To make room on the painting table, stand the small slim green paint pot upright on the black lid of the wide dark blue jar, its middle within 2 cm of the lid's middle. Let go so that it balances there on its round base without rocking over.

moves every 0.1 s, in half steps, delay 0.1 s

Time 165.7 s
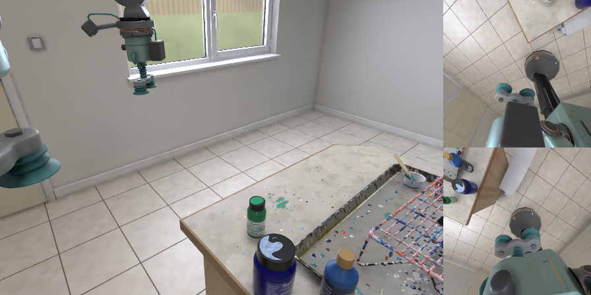C528 R471522277501600500486500401040e404472241 L460539392500600500486500401040e422472329

hold
L515510496
L538524489
L563538482
L581546478
L591552476
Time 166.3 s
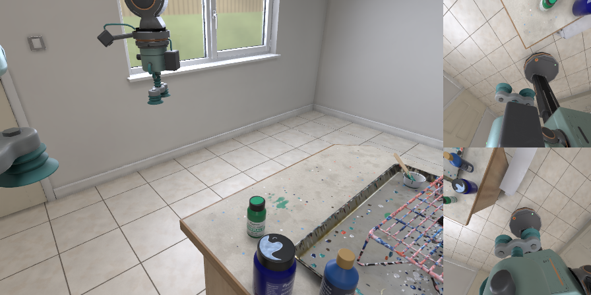C528 R471522277501600500486500401040e404472241 L469544389500600500486500401040e426474330

L592554473
L592552473
L590550474
L590552474
L590556474
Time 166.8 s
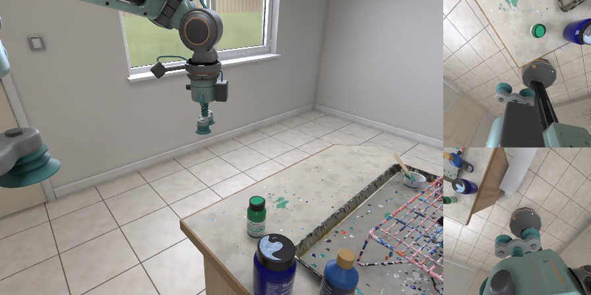C528 R471522277501600500486500401040e404472241 L493558383500600501486500401040e439482336

L590558474
L589560476498500499500
L575556480
L560550485
L542536488
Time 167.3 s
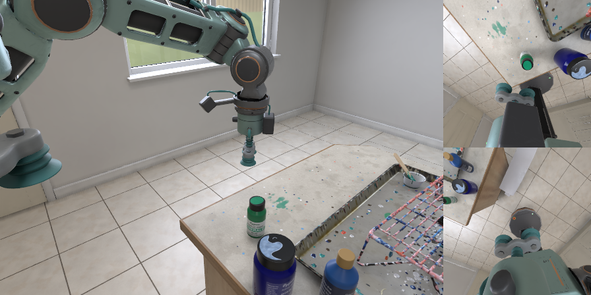C528 R471522277501600500486500401040e404472241 L516573377499600500486499401040e452494344

L526524490
L513512496
L506504498
hold
L500500500
hold
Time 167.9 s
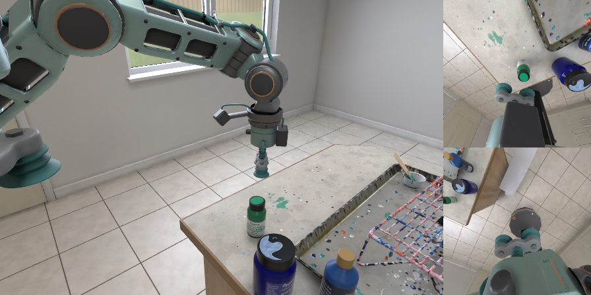C528 R471522277501600500486500401040e404472241 L521578375500600500486500401040e456500346

hold
L494522502500500500460e509514487
L489544505
L491560505
L496560501
L498552501
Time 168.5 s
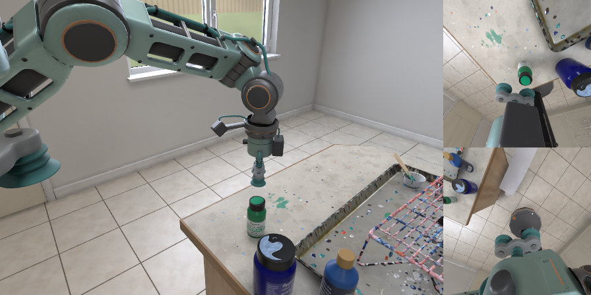C528 R471522277501600500486500401040e404472241 L520586376500600499486499401000e458504344

L500540500
L499528498
L499520498
L500508500
hold
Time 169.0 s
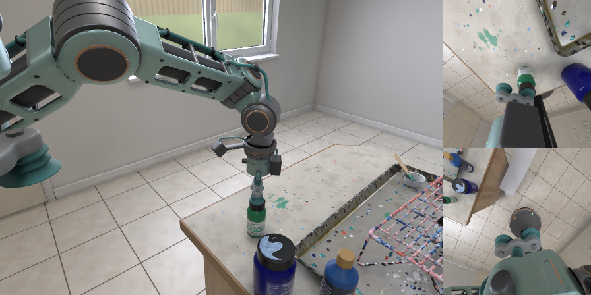C528 R471522277501600500486500401040e404472241 L519596376500600499486499401000e461509343

hold
hold
L502484499
L502462499
L502432499
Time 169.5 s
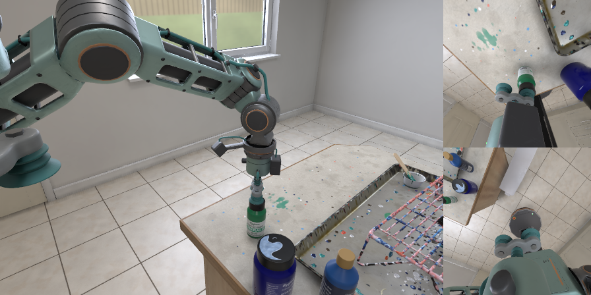C528 R471522277501600500486500401040e404472241 L519595376500600497486497401000e461508345

L500416500
L500422500
L500444500506500500500
L502472501
L502490501
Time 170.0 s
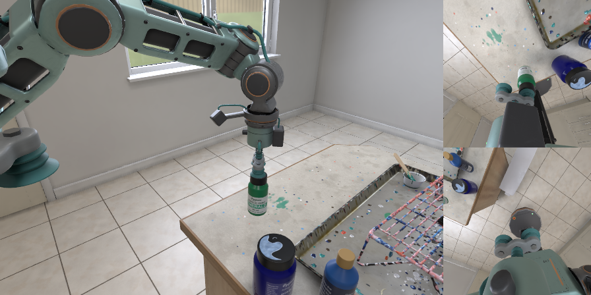C528 R471522277501600500486500401040e404472241 L519578376500600497486497401000e456500347

hold
hold
L501480483
L503458466508500498500
R499500498 L506442448
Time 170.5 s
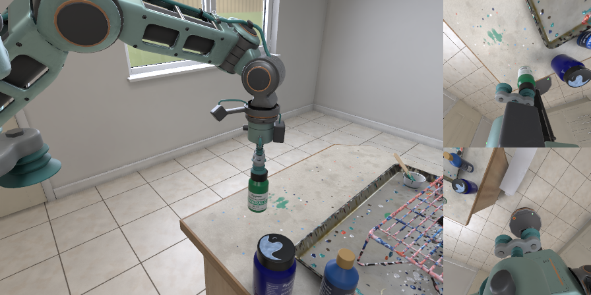C528 R471522278501600500486500401040e404472241 L520575375499600497486497401000e455498347

L506436434
L505438426
L508446421
L508464414
L509482410
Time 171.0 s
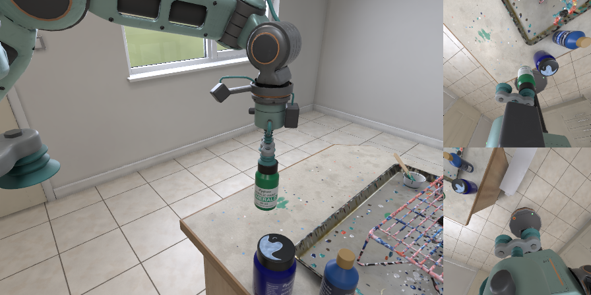C528 R471522277501600500486500401040e404472241 L521560358500600498486498401000e449491341

L509500422
L505512440
L504514463
L503510480
L502506491
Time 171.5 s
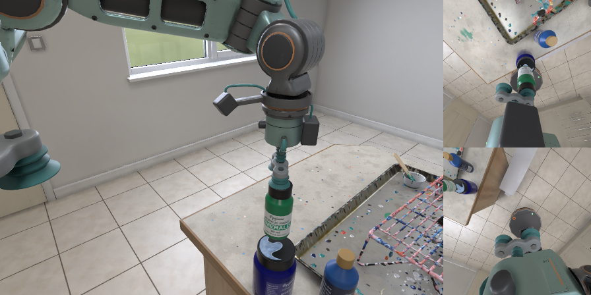C528 R471522277501600500486500401040e404472241 L523560340500600498486498401000e448491334

hold
L500498500508500500500
L500498500
hold
L500502500
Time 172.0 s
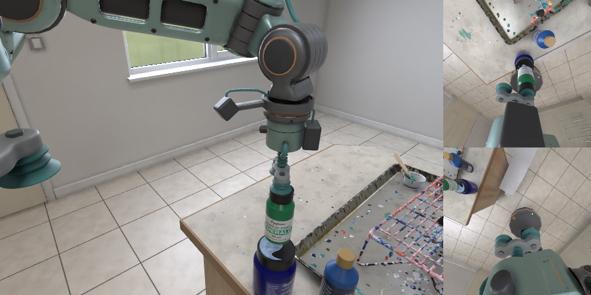C528 R471522277501600500486500401040e404472241 L523561339500600499486499401000e448492333

L501514502504498499500
L501526502
L500528500
L500522500508500500500e511512480
L500514500e508510483
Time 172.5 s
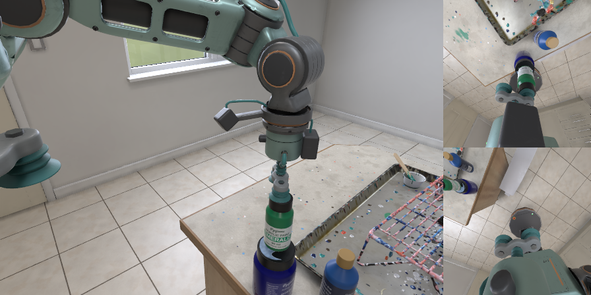C528 R471522277501600500486500401040e404472241 L523566339500600498486498401000e449493332

L500508500e507506488
L498504501e504502491
Le501502489
hold
hold
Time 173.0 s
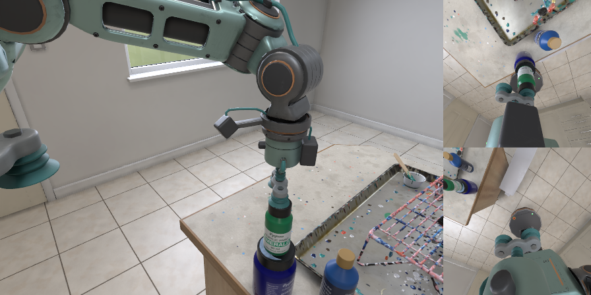C528 R471522277501600500486500401040e404472241 L523567339500600499486499401000e450494331

L500504500502500499530
hold
hold
hold
L501498498
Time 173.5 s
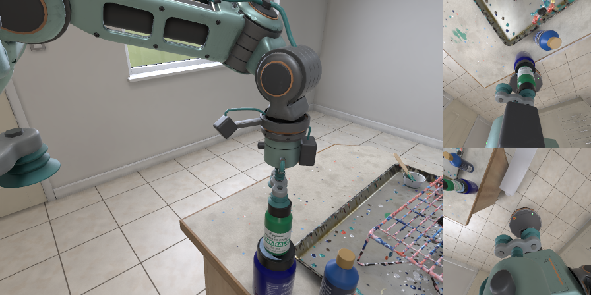C528 R471522278501600500486500401040e404473241 L523568339501600498486498401040e450494331

L500486500
L500468500500500500500
L501438502
L500416500
L498416501
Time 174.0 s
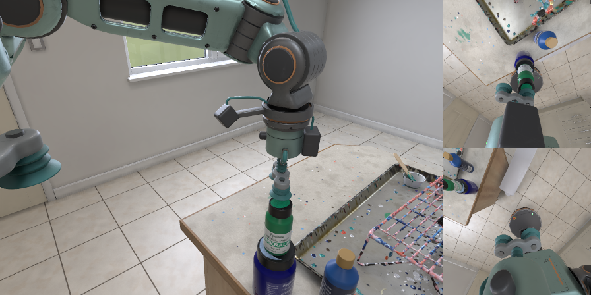C528 R471522277501600500486500401040e404473241 L523561339501600499486500401040e448492333

L498432501
L501462502
hold
hold
hold
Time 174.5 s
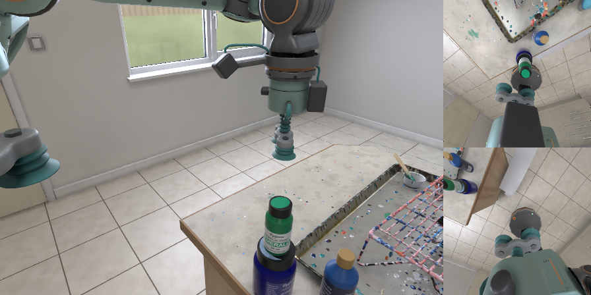C528 R471522277501600500486500401040e404473241 L523547339501600499486499401040e446488340

hold
hold
hold
hold
hold
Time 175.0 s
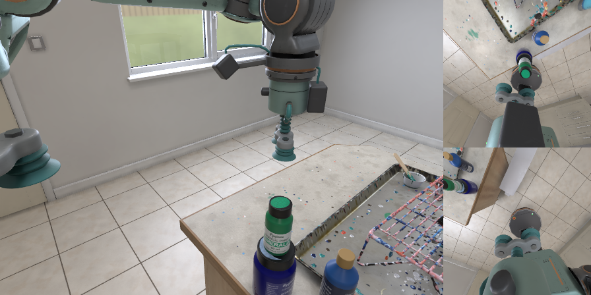C528 R471522277501600500486500401040e404473241 L523547339500600499486499401040e446488340

hold
hold
hold
hold
hold
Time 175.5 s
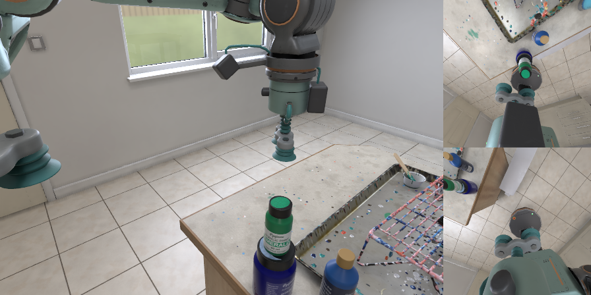C528 R471522277501600500486500401040e404473241 L523547339500600499486499401040e446488340

done
